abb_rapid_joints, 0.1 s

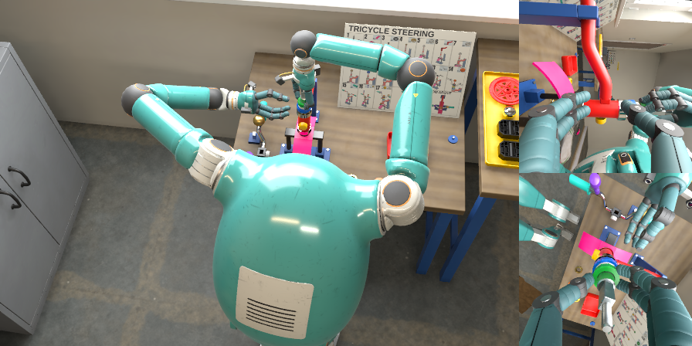R joints 131 29 -76 90 104 -91 55, 433 91 311, 0 0 -100, 82 57 0, 27, tips 0 -23 145, 12 22 146, -12 21 146. L joints 76 84 -84 102 24 54 -140, 468 164 221, 14 -99 0, 0 0 100, 42, tips 0 30 146, 12 -29 146, -12 -29 146. Torso joints 366. Base. Camera -630 -194 1704, 48 21 -85, 29 -95 -7
T_ROB_R: MoveAbsJ [131.2,29.3,-76.5,90.2,104.4,-90.7,55.0], vmax, fine, tool0;
T_ROB_R: g_MoveTo 27.4;
T_ROB_R: Set_thumb [0.0,-23.0,144.9];
T_ROB_R: Set_index [11.5,22.1,146.1];
T_ROB_R: Set_middle [-11.5,20.9,145.9];
T_ROB_L: MoveAbsJ [75.8,84.5,-84.2,101.5,24.1,54.2,-140.0], vmax, fine, tool0;
T_ROB_L: g_MoveTo 42.4;
T_ROB_L: Set_thumb [0.0,30.3,146.0];
T_ROB_L: Set_index [11.5,-29.2,146.4];
T_ROB_L: Set_middle [-11.5,-29.2,146.5];
Set_torso [366.1];
Set_base [0.0,0.0,0.0];

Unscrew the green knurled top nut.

T_ROB_R: MoveAbsJ [129.2,28.6,-73.5,89.8,102.4,-93.2,26.0], vmax, fine, tool0;
T_ROB_R: g_MoveTo 12.6;
T_ROB_R: Set_thumb [0.0,-2.5,137.1];
T_ROB_R: Set_index [11.5,6.5,141.0];
T_ROB_R: Set_middle [-11.5,6.7,141.3];
T_ROB_L: MoveAbsJ [75.9,84.6,-84.2,101.6,24.1,54.3,-140.0], vmax, fine, tool0;
T_ROB_L: g_MoveTo 42.2;
T_ROB_L: Set_thumb [0.0,30.2,146.1];
T_ROB_L: Set_index [11.5,-29.4,146.4];
T_ROB_L: Set_middle [-11.5,-29.4,146.4];
Set_base [-0.1,0.0,0.0];
